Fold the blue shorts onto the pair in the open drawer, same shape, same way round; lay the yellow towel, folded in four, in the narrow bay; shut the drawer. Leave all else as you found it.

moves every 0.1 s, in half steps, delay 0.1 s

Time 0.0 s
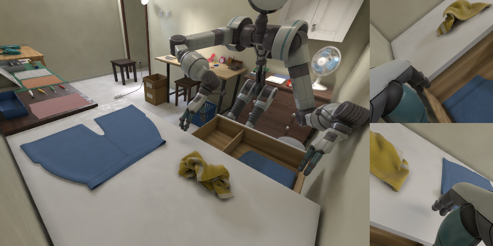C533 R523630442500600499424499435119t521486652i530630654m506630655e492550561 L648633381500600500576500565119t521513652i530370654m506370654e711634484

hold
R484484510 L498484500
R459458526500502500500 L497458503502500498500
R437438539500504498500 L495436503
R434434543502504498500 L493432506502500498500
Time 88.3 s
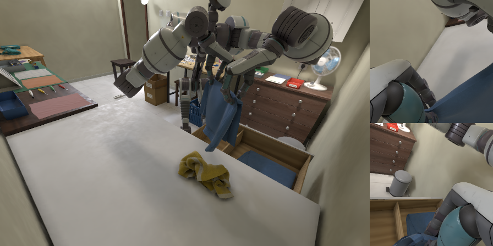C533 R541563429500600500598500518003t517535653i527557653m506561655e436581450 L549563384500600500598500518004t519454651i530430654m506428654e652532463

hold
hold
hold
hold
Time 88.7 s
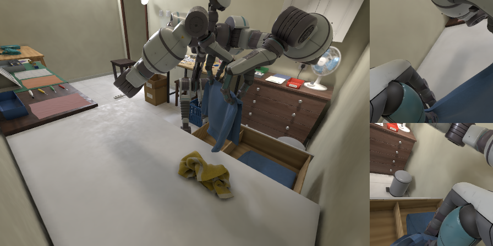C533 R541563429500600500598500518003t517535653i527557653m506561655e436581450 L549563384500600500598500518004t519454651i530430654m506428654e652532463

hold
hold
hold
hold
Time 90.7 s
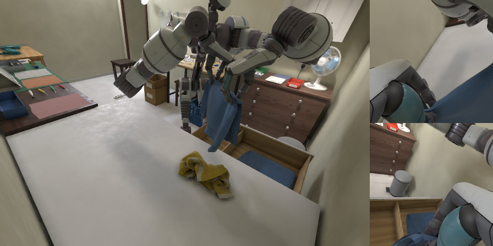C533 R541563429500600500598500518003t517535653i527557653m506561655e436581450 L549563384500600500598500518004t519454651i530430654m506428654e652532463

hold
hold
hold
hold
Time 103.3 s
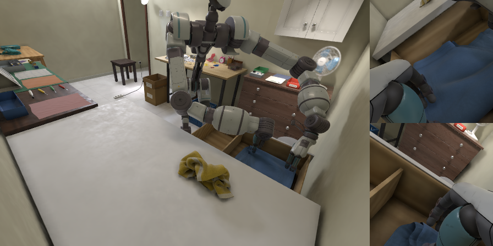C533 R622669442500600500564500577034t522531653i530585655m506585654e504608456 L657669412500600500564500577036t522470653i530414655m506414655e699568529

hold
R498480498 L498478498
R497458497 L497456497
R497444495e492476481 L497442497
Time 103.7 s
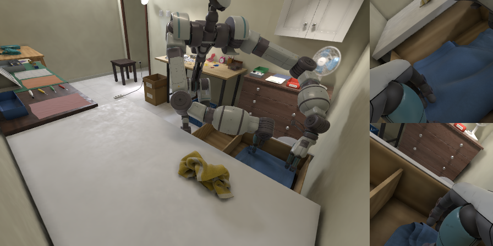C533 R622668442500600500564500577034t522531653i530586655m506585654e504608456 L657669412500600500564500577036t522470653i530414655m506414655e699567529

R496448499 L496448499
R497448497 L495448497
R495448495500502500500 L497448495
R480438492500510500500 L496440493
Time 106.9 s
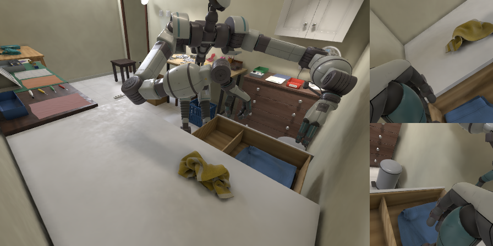C533 R570605429500600500600500502034t522531653i530586655m506585654e444590452 L634608392500600500565500576036t522470653i530414655m506414655e698549515

R425500484500536500500 L438492452e469498443
R423502484500536500500 L436494453e465502442
R425500484500536500500 L438490452e463500443
R425500484500536502500 L439490454e461502443
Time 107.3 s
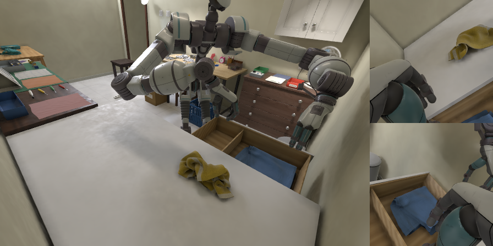C533 R554605426501600500597499475034t522531653i530586655m506585654e428589460 L622606382500600500565500576036t522470653i530414655m506414655e691549503

R427502483500534502500 L439496454e462500447
R434504470500534500500 L439498456498504500500
R440510458500532500500 L442508458500508500500
R442512451500532502500 L442514460500508500500
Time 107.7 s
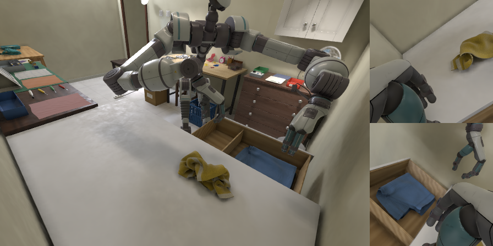C533 R539606421501600501588500452034t522531653i530586655m506585654e415586469 L609606373500600500566500575036t522470653i530414655m506414655e683549491

R444514449498532502500 L442512460498508500500
R444514449498532500500e470484521 L442512462498510500500
R442512449498532500500 L440512462500510500500
R442510449500532500500 L440512462500510500500e447504454
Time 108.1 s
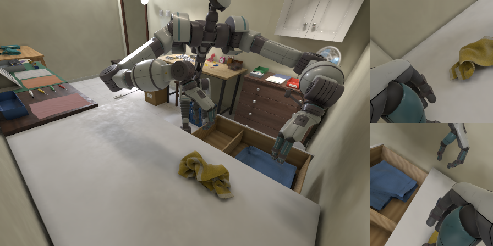C533 R527609411500600500574500433034t522531653i530586655m506585654e408584474 L597609364500600500571500570036t522470653i530414655m506414655e673552481

R442512449500532500500 L440512462500510498500e445502457
R442512449498532500500 L442512462498510498500e443504457
R442512449498532502500 L442512462498508500500e442506458
R444514451498532502500 L442512462500508500500
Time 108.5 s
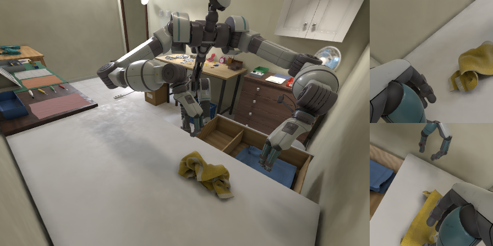C533 R515611400500600500557500418034t522531653i530586655m506585654e403582478 L584611356500600500576500565036t522470653i530414655m506414655e661553471

R449512454498528500500 L445512463500508500500
R465508471498518500500 L464508475498506500500
R485502489
hold
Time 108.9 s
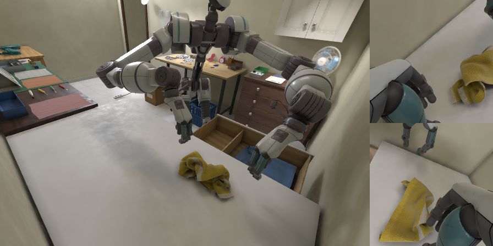C533 R506613392500600500542500409034t522531653i530586655m506585654e401581480 L575613350500600500579500561036t522470653i530414655m506414655e649555464

L503498503500500500500
R502500502500500500500 L500500502
hold
hold
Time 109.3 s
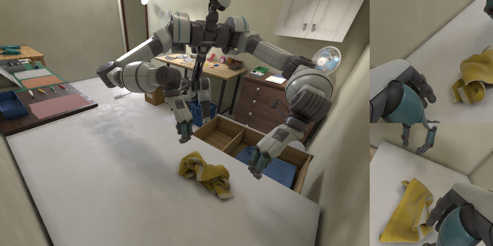C533 R506613392500600500542500409034t522531653i530586655m506585654e401581480 L575613350500600500579500561036t522470653i530414655m506414655e649554464

hold
L502500500
L504500499
hold
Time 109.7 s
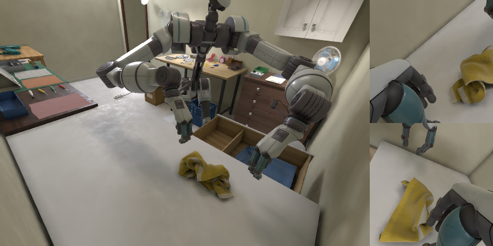C533 R506613392500600500542500409034t522531653i530586655m506585654e401581480 L575613350500600500579500561036t522470653i530414655m506414655e649555464

hold
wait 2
R504498499 L504500501 B500500498
R505500497 L507500503500498500500 B500501497
R507500496500498500500 L511500502 B500501496
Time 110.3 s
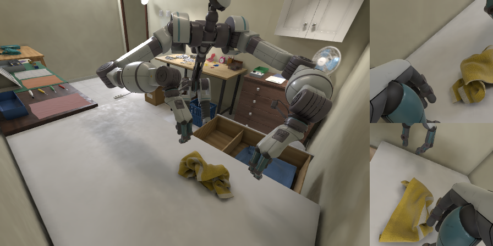C533 R506613392500600500542500409034t522531653i530586655m506585654e401581480 L575613350500600500579500561036t522470653i530414655m506414655e649555464

R511500495 L515500501500498500500 B499502495
R515498495500496500500 L519500502500498500500 B499502493
R518500496 L521500504500496500500 B499502491
R520500496500496500500 L525500503500496500500 B500503490
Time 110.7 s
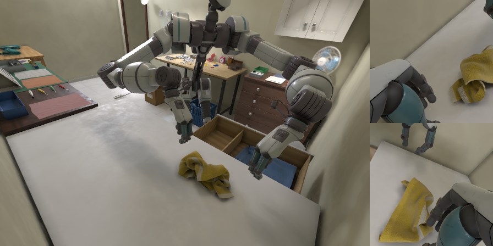C533 R506613392500600500542500409034t522531653i530586655m506585654e402582481 L576613350500600500579500561036t522470653i530414655m506414655e650555463

R521502493500496500500 L527502502500496500500 B499503489
R525500490500494500500 L531502503500496500500 B499504488
R527500492500494500500 L534500505500494500500e525492513 B499504487
R529498492500494500500 L536496506500494500500 B499504486
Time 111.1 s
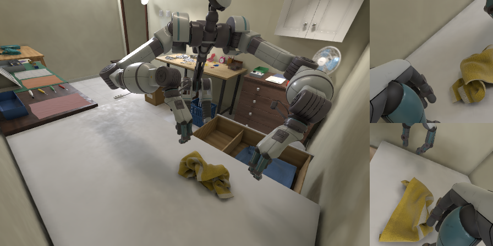C533 R506613392500600500542500409034t522531653i530586655m506585654e404584483 L575613350500600500579500561036t522470653i530414655m506414655e651555463

R530500489500494500500 L542498505500494500500 B499504484
R534500488500494500500 L542500505500494500500 B499505483
R534502488500494500500 L544502507500492500500 B499506482
R538500487500492500500 L549502508500492500500 B499506481
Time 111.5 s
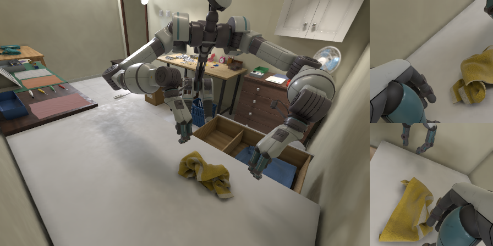C533 R506613392500600500542500409034t522531653i530586655m506585654e407586485 L575613350500600500579500561036t522470653i530414655m506414655e654554461

R540498487500492500500 L553500507500492500500 B498506480
R543500489500492500500 L553498507500492500500e536492523 B498506479
R540502487500492500500 L553500509500492500500e536492523 B498506478
R544500486498490500500 L555498508500492500500e535494521 B499506478
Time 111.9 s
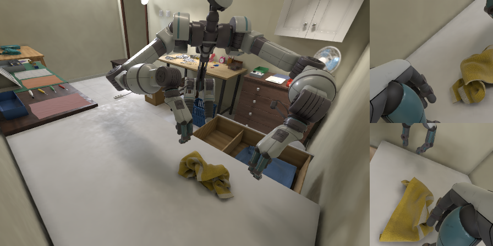C533 R506613392500600501542501409034t522531653i530586655m506585654e410588488 L575613350500600500579500562036t522470653i530414655m506414655e657554460

R546500486498490500500 L559502507500490500500e538498524 B499507477
R548502485500490500500 L561502507500490500500e540498524 B498507476
R548498483500492500500 L563500507500490500500e541496526 B498507475
R548500485500492500500 L562500511500490500500e541496526 B498507476
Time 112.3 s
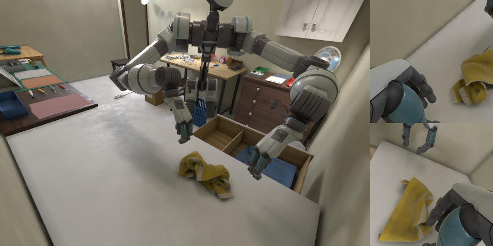C533 R506613392500600500542500409034t522531653i530586655m506585654e413589491 L575613350500600500579500562036t522470653i530414655m506414655e660553458

R548498485500490498500 L561496509500490500500e541494526 B499508475
R550500485500490498500 L565500508500490500500e543494527 B498508475
R551502483500490500500 L567502508500490500500 B498508474
R551500483500490500500 L567500508500490500500 B498507474
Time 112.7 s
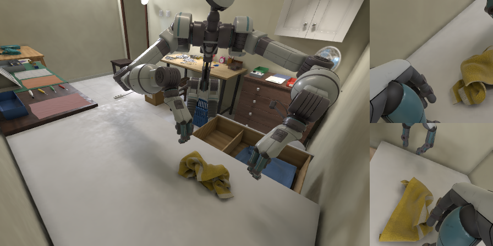C533 R505613392500600500542500409034t522531653i530586655m506585654e417591495 L575613350500600500579500562036t522470653i530414655m506414655e663552455

R550498485500490500500 L564498511502490500500 B499507474
R548500485500490500500 L563500509502490500500 B498507474
R550500485500490500500e528496469 L563500509500490500500 B498508474
R552502484500490500500 L566502510500490500500 B498508474
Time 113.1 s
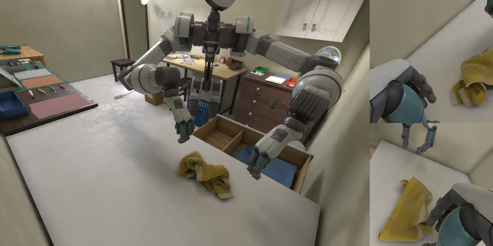C533 R505613392500600501542501409034t522531653i530586655m506585654e421591498 L574613350500600500579500561036t522470653i530414655m506414655e666552453

R552498484498490500500 L568500510500490500500e543490529 B499508475
R550500485498490500500 L563500509500490500500e541490528 B498507475
R546500484500490500500 L561500507500490500500e541492528 B498507475
R546500484500490498500 L559502509500492500500e539494526 B498507476
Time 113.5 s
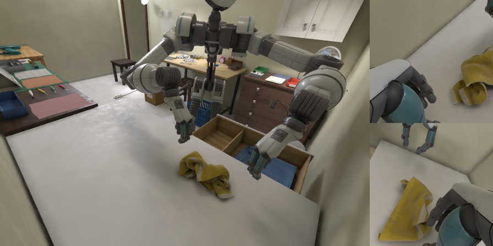C533 R505613392499600500542500409034t522531653i530586655m506585654e425591501 L574613350500600500579500561036t522470653i530414655m506414655e669550450

R546500486500490498500 L559500507500492500500 B499507476
R546498486500490500500 L559498506500490500500 B499507477
R544500486500492500500 L557502508502490500500 B498507477
R542502485500492500500 L555500506500492500500 B498506479
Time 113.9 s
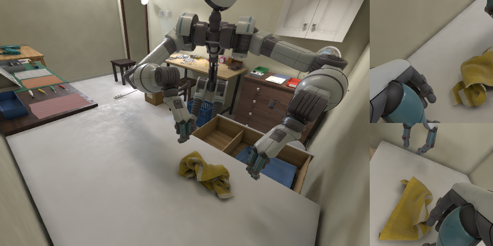C533 R505613393500600501542500409034t522531653i530586655m506585654e429591504 L574613350500600500579500561036t522470653i530414655m506414655e671549448

R542500487500492500500 L551500509500492500500 B498506479
R538498487498492500500 L549498508500492500500 B499506480
R536500488500492500500 L548500506500492500500 B499506480
R534502488500494500500 L546500504500494500500 B499505482
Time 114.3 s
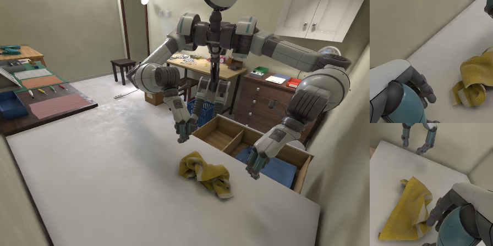C533 R504613393500600500542500409034t522531653i530586655m506585654e432591507 L573613350500600500579500561036t522470653i530414655m506414655e673548446

R532500489500494500500 L542500503500494500500e527488519 B499505483
R531500491500494500500 L540500504500494500500 B499505484
R528498490500494500500 L538498504500494500500 B499504485
R527500492500494500500 L534502507502496500500 B499504487
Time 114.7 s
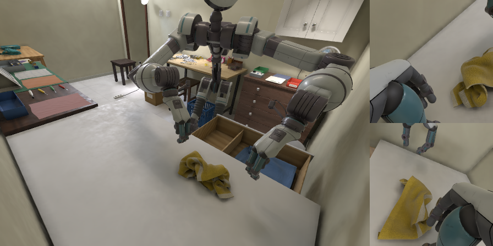C533 R504613393500600501541501409034t522531653i530586655m506585654e435591509 L573613350500600500579500561036t522470653i530414655m506414655e675546444

R523500493 L529500504500496500500 B499504488
R519502494500496500500 L525500503500496500500 B499503489
R519500494500496500500 L525500503500496500500 B499502490
R515498495500496500500 L521500504500496500500 B499502492
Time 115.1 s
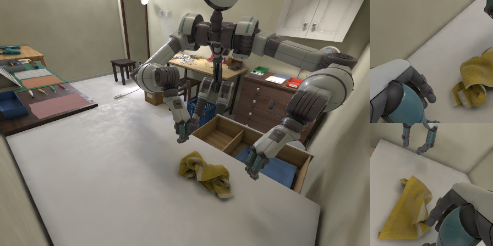C533 R504613393500600501541501409034t522531653i530586655m506585654e437591510 L573613350500600500580500561036t522470653i530414655m506414655e675546442

R513500495 L517500502 B499502493
R511502495500498500500 L515500501500498500500 B500502494
R509500496 L512500499 B500502496
B500501497
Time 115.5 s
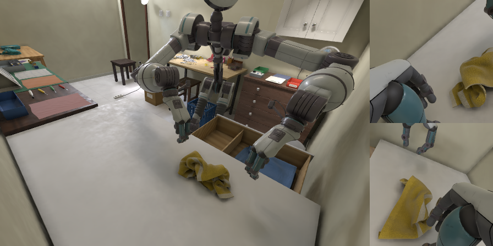C533 R504613393500600501541501409034t522531653i530586655m506585654e438590511 L573613350500600500580500561036t522470653i530414655m506414655e676545442

R502500500 L502500502
L500498502
hold
hold
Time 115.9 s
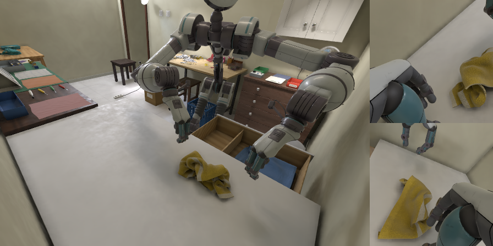C533 R504613393500600501541501409034t522531653i530586655m506585654e439590511 L573613350500600500580500560036t522470653i530414655m506414655e676545442

hold
R510506500500514500500t500497500i500502500m500503500 L495500505496508511500t500503500i500498500m500498500
R523512501500528500500t500496500i500504500m500504500 L490498512492518520500t500506500i500494500m500494500
R531516501500534500500 L491498514491522524500t500507500i500493500m500493500
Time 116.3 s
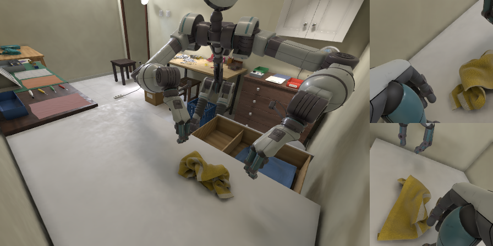C533 R505614393500600501535501406036t522530653i530587655m506587654e439591511 L572613351495600498582505557038t521472653i530413655m506413655e677545442

R531514501498534500500m500502500 L491496514491522526500
R527514500498534502500 L490498512492522528500t500502500i500498500
R527516500500532502500 L488500513491522526500
R529514500500532500500 L488500513493520526500
